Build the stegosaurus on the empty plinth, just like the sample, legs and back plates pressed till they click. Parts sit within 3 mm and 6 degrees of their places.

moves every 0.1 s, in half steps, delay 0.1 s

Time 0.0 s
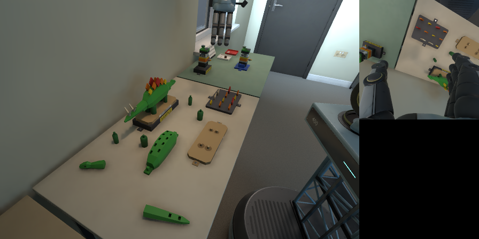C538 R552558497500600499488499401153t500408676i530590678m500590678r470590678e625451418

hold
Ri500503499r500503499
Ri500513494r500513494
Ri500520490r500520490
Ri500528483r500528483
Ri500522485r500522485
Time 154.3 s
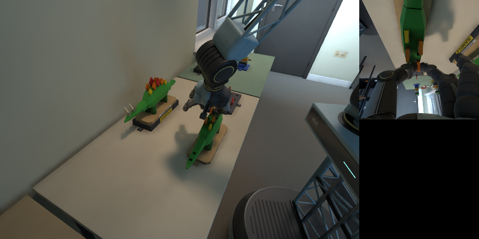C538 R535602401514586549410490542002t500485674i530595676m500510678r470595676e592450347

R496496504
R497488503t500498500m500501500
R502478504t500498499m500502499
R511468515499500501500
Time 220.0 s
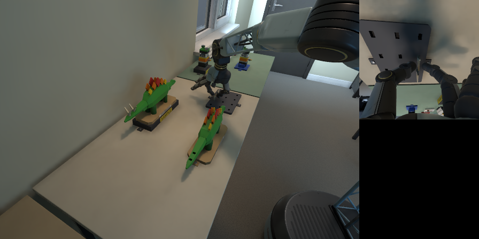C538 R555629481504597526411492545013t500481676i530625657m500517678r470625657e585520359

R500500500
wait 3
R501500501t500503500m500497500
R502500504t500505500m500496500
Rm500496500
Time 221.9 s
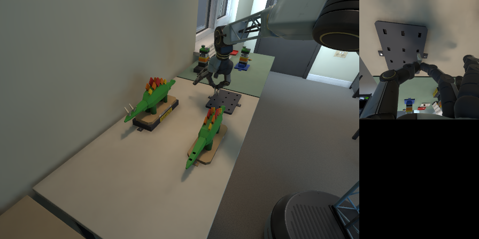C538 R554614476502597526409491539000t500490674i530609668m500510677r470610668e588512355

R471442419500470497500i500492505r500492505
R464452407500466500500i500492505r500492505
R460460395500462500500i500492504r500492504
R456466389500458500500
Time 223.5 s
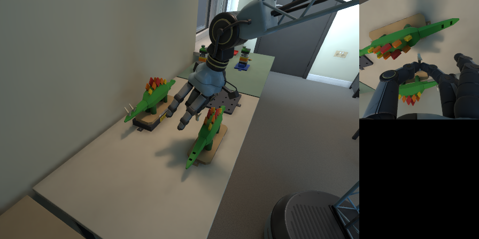C538 R518593385477596513429493430000t500490674i530594676m500510677r470594676e618479313

R479518390497462500500
R483528403499466499500
R487538420500472500500
R491548445499482501500
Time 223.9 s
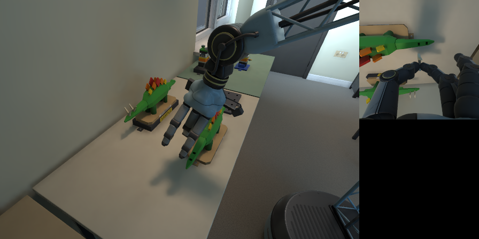C538 R514597363475597507449493414000t500490674i530594676m500510677r470594676e622478309

R496552466499488501500
R499542486e488510508
R500526494
R500510500
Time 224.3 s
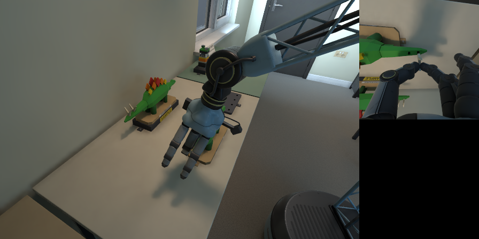C538 R513607356474596505456492410000t500490674i530594676m500510677r470594676e620481307

hold
hold
hold
hold
hold
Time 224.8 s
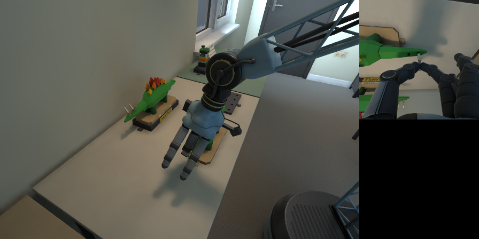C538 R513608356474596504456492411000t500490674i530594676m500510677r470594676e620481308

hold
R499502504496502502500
R498506509493502502500
R498512509494502500500
R500514503
R501514499
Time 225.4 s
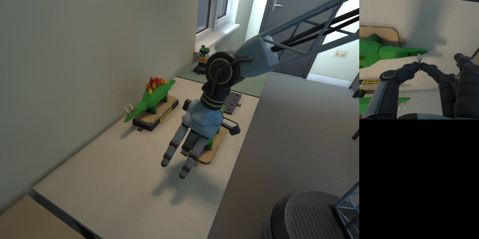C538 R512609358473596502455489411000t500490674i530594676m500510677r470594676e618481311

R500510500
R499506501
hold
R501500501
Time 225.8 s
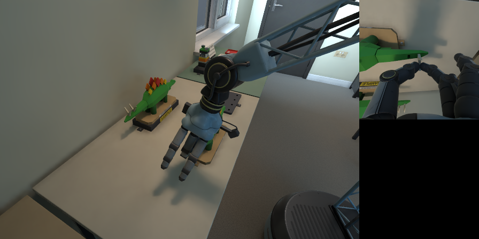C538 R512611357473596501455489412000t500490674i530594676m500510677r470594676e617482311

hold
hold
Rt500534478m500446455
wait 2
R500502500t500518491m500468482
R500504500t500501500m500499500
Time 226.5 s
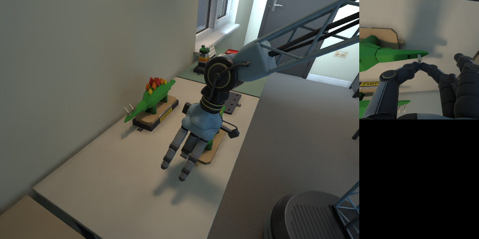C538 R512611357473596501455489412000t500490674i530594676m500510677r470594676e617482311

R500506500t500499500m500500501
Rm500500499
R500502500t500500499m500499499
R500502500t500500499m500500499
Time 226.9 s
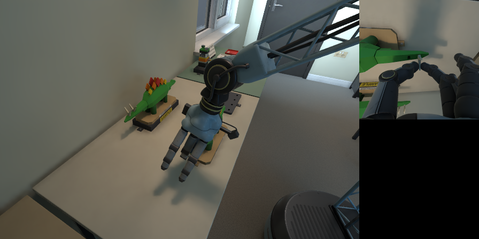C538 R512612357473596501455489412002t500488675i530594676m500513678r470594676e617482311

Rt500497499m500502499
R500498500t500497499m500503499
R501488501t500497499
R500478503t500498500i500509496m500501500r500509496
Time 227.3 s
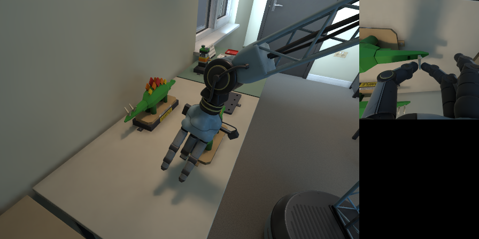C538 R512612357473596501455489412006t500485674i530594676m500515677r470594676e617482311

R492466517t500497501i500519490m500501501r500517491
R483460536t500497502i500520489m500501501r500517491
R476468565i500516489r500516489
R474484585500504500500t500498501i500512490r500515489
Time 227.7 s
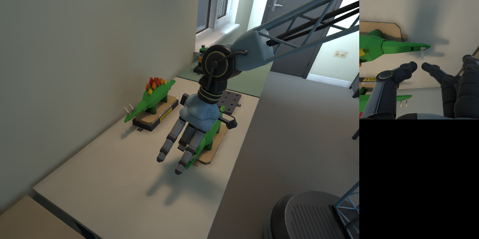C538 R510605362473596502455489411011t500483675i530613667m500516678r470610668e617481312

R484498600500512500500i500509492r500512491e468510549
R503504606500520500500i500507494
R528506611500530500500r500502498
R545510610500538500500r500502498
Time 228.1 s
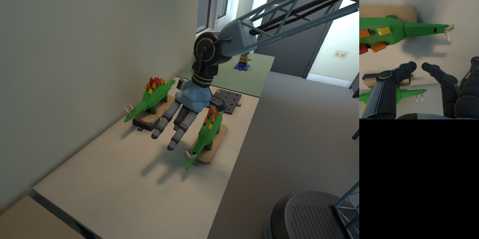C538 R508604383474596504446489417012t500482675i530623658m500517678r470623659e611483321

R554510607501542501500
R555510611503544500500
R554510610501544499500e484512520
R554512610501542499500
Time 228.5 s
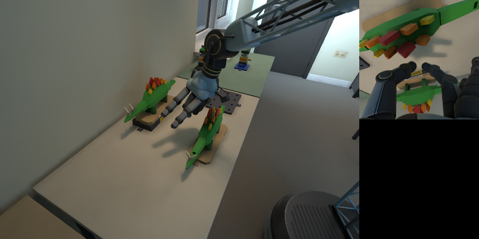C538 R519607406476596512423489437012t500481675i530624657m500517678r470623659e609484325

R554510612503542500500
R554512610501542499500
R554512610501542499500e472528534
R553512611501542499500e470530538
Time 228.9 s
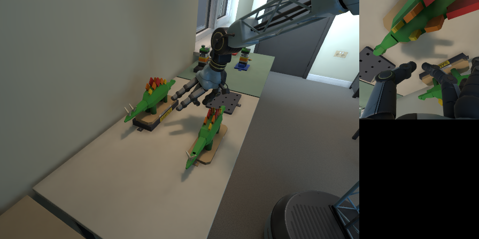C538 R531609429482596519408490463012t500481675i530624657m500517678r470623659e604489331

R554510610501542499500e469534542
R554510610501542499500e468538544
R553510611501542499500e468542549
R553510611501542499500e468544555
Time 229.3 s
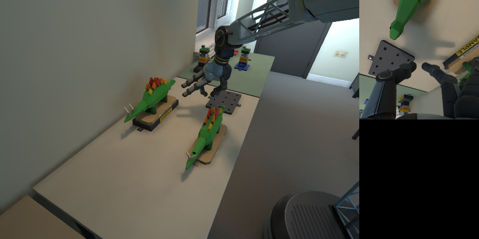C538 R542612453489597524401491493012t500481675i530624657m500517678r470623659e597495340

R554514610501542499500e468546561
R553512611501542499500e471548566
R552514608501542499500
R551518604500540500500
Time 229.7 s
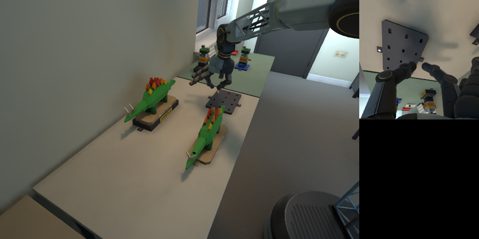C538 R553614476498597526403492524012t500481675i530624657m500517678r470623659e591505353

R542530588500532500500
R532544568500524500500
R517554538503514500500
R508556512
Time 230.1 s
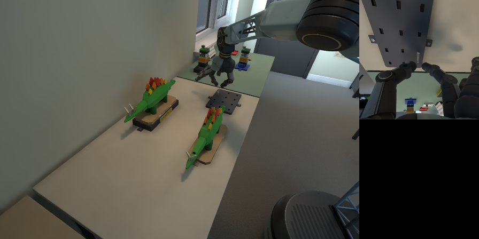C538 R562621493504597525411493544012t500481675i530624657m500517678r470623659e587516368

R500544500e495516506
R499528499e497506506
R500510500500500500500e499504501
R501504499
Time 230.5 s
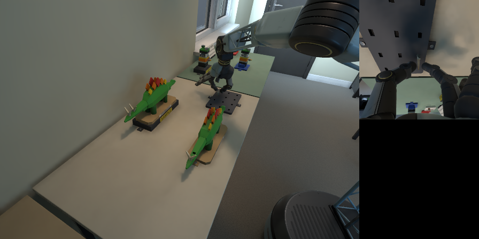C538 R562629494505596526411492545012t500481675i530624657m500517678r470623659e585521370

hold
hold
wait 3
Rt500503500m500498500r500502498
R499500499499500501500t500504500m500496500
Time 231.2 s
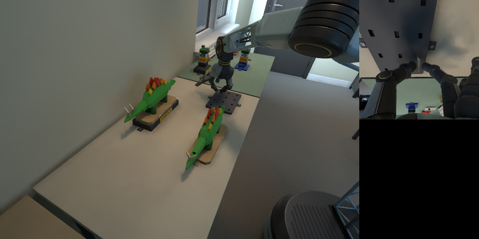C538 R562630494505597526411492545012t500481675i530624657m500517678r470623659e585521370

hold
Rt500504500m500496500
Rt500504500m500496500
Rt500504500m500496500
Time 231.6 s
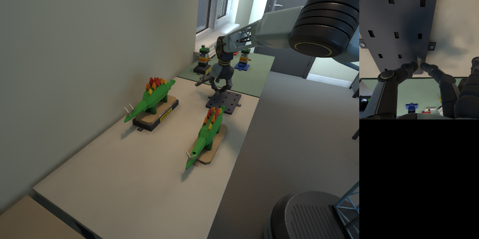C538 R562630493504597525411492545004t500486676i530624657m500512678r470622660e585521370

Rt500505498m500491496
R500498500t500520490i500496504m500468482r500499500
R500488500t500533479i500493505m500451464r500496503
R501476499t500537475i500492506m500448457r500493506
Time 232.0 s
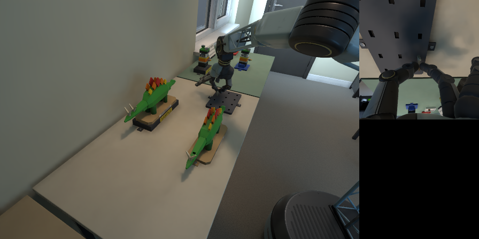C538 R562629493504597525411492545000t500488675i530623659m500510677r470619662e585521370

R498464490500496500500i500492506m500448458r500494504
R492458479500492500500i500492505r500495503
R484458461500484500500i500492505r500496503
R478466447500478500500t500535477i500492505r500492505
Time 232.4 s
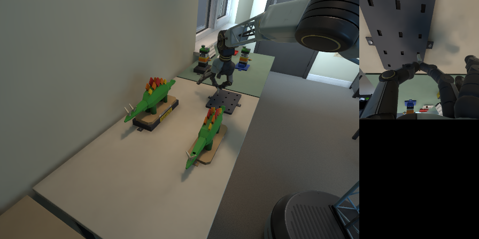C538 R561622490503597525409492542000t500489674i530612666m500510677r470610668e586517368

R470474429500470500500i500493504
R464478415500466500500i500494504r500497502e522448441
R461480407500462500500i500494504r500497501e526446440
R460480408500462500500i500494503e526452442
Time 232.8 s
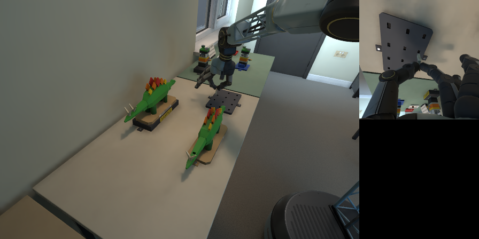C538 R554617475497597526403491520000t500489674i530604671m500510677r470605672e590507357

R460484408499462499500i500493504r500498501e526456445
R458482410499462499500i500493503r500496502e528458449
R458482410499462499500e529460454
R455482410500462500500e531462458
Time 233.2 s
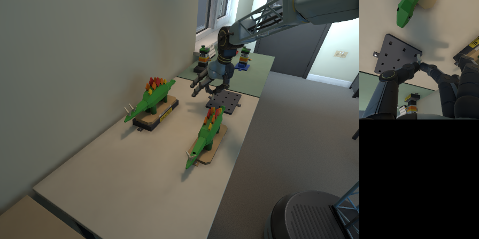C538 R546613456490597524401492492000t500489674i530596675m500510677r470601674e595497345

R457484411500462500500i500499501m500447457r500497501e530462462
R458482410500462500500e530464465
R455482410499462499500r500497501
R457482411499462499500
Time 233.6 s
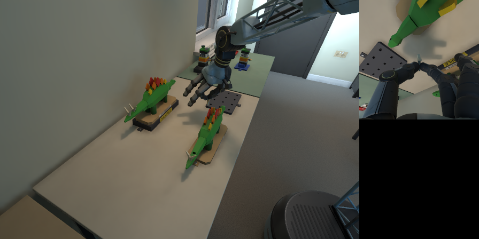C538 R536609437484597521407492465000t500489674i530595676m500509677r470597675e602490336

R457484411499462501500
R458484410499462501500
R460482408500462500500e528472482
R461482407499462499500
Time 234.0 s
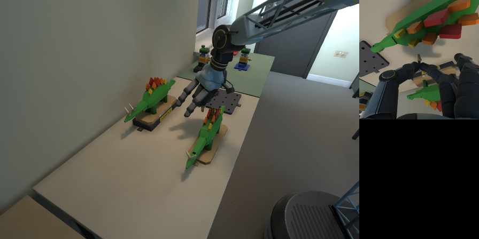C538 R527606418479597515420492441000t500489674i530594676m500509677r470595676e607484330

R464482409500462500500
R465482408499462501500
R468484405499462501500
R471484405499466499500
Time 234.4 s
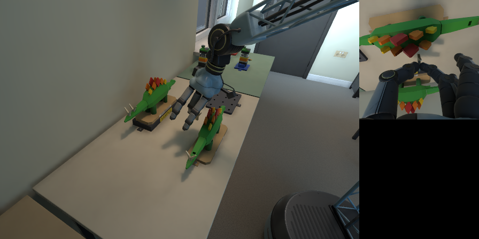C538 R519602398475597509439492421000t500489674i530594676m500509677r470595676e613480326

R478490403499472499500
R485494399500480500500e524488471
R496500401499490501500
R502504407499496501500
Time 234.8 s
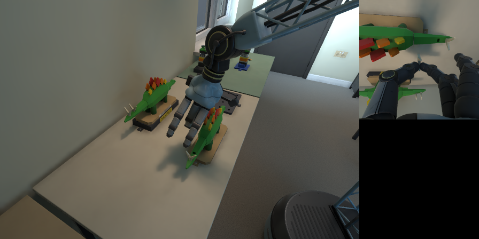C538 R515600377475597504455492411000t500489674i530594676m500509677r470595676e617477320

R501520425
R502530448
R502532474
R500522492
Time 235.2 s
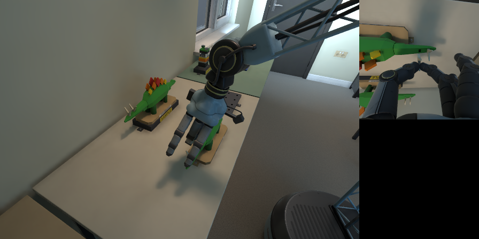C538 R516605363474597504455492411000t500489674i530594676m500509677r470595676e620478312

R500512500
hold
hold
hold
hold
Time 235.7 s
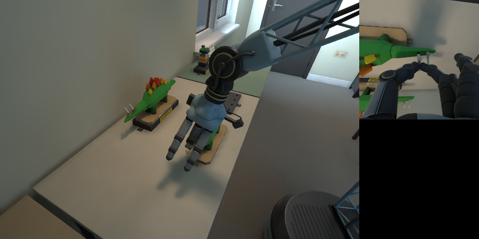C538 R516607363474597504455491411000t500489674i530594676m500509677r470595676e619479312

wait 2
R500504500499498501500
R500508503497496500500
R500512503497498500500
R499512501
R500512500
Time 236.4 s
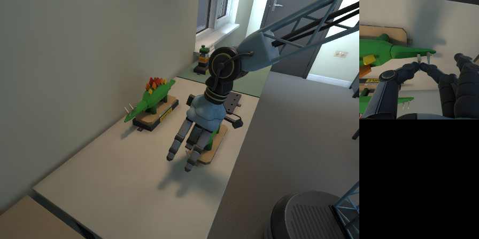C538 R516608363474597502457490410000t500489674i530594676m500509677r470595676e619479313

R500510500
hold
hold
hold
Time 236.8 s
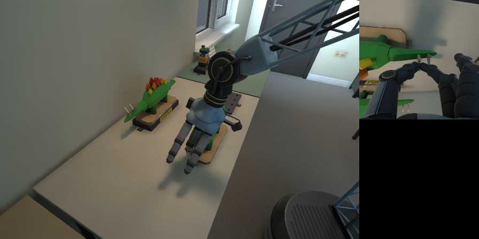C538 R516610363474596502457490411000t500489674i530594676m500509677r470595676e618480313

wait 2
R501504501t500519490m500469482
R501506501t500501500m500499500
R500508500t500499500m500500501
R500506500m500500499
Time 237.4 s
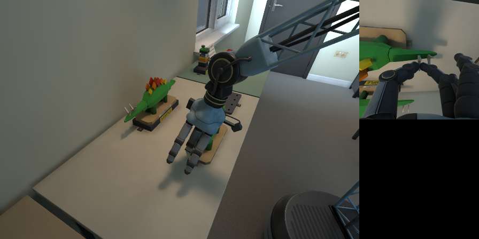C538 R516611363474596502457490411000t500489674i530594676m500510677r470595676e618480314

R500504500t500500499m500499499
R501502501t500500499m500500499
Rt500497499m500502499
R500498503
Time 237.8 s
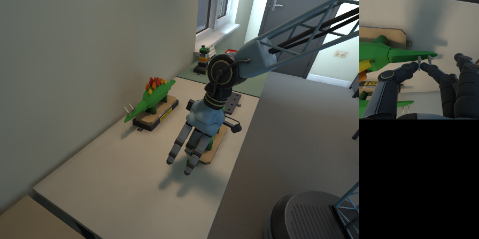C538 R516612363474596502457490411003t500487675i530594676m500512677r470595676e617480314

R500488503
R501476501t500499500
R503460500t500501500
R501450501t500500501i500510495m500501501r500510495
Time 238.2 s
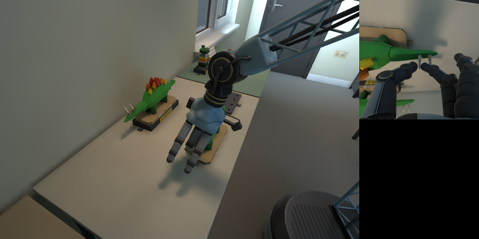C538 R516610364474596502457490411007t500484674i530594676m500514677r470595676e618479314

R500456500t500498501i500517491m500502501r500519489e517480505
R500470500i500517491m500502501r500520488
R499488501t500497501i500516489m500502501r500517488
Ri500514490r500512491
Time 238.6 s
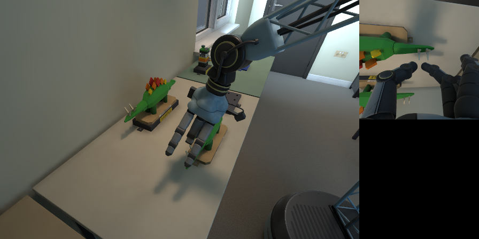C538 R516601364474596502457490410009t500483675i530609669m500515677r470611667e622475314

R500500500t500498501i500511491r500508493
Ri500507494r500505496
hold
Ri500502498
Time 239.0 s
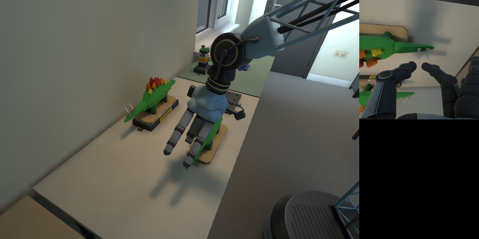C538 R516601364474596502457490410012t500481675i530623659m500517678r470623658e622475314

R500496500t500496500m500504500
R500486500t500493500m500507500
R503470500t500490500m500510500
R506450500500500497500t500488500m500511500
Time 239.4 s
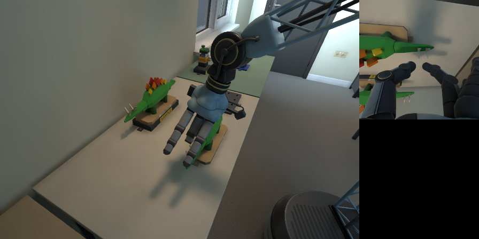C538 R516600364474596502457490410018t500479676i530624657m500520678r470625657e622475314

R513434501500500492500t500489500m500511500
R524428500499502486500m500507500
R535430500499502480500
R544436500498502476500
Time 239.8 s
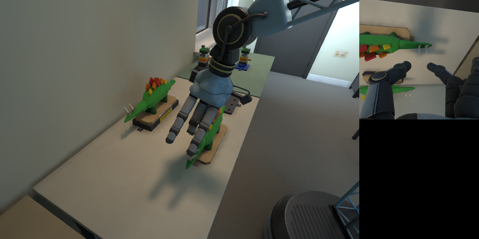C538 R519588364479598502456492411042t500467676i530625657m500532678r470625657e627471313

R544446500498502476500
R538458500499502477500
R528470499498500482500e500496508
R518482501498500487500e498498509
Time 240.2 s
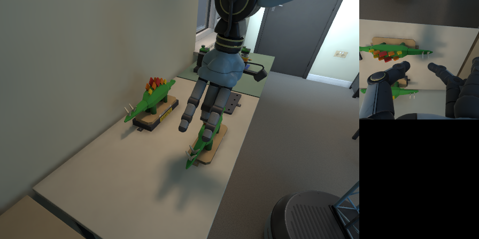C538 R528576363494600501454498411045t500465676i530625657m500533678r470625657e630469313

R511490502500500492500e497500506
hold
hold
hold
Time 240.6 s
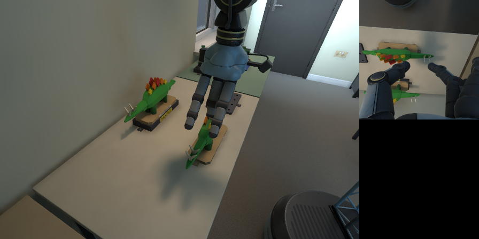C538 R531573363500600500454500411045t500465676i530625657m500533678r470625657e630469314

hold
hold
hold
hold
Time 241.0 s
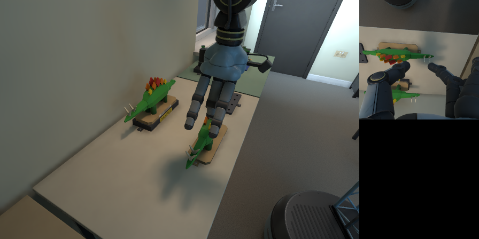C538 R531573363500600500454500411045t500465676i530625657m500533678r470625657e629469314

hold
hold
hold
hold
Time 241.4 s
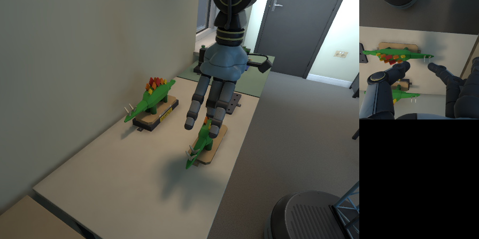C538 R531573363500600500454500411045t500465676i530625657m500533678r470625657e629469314

done
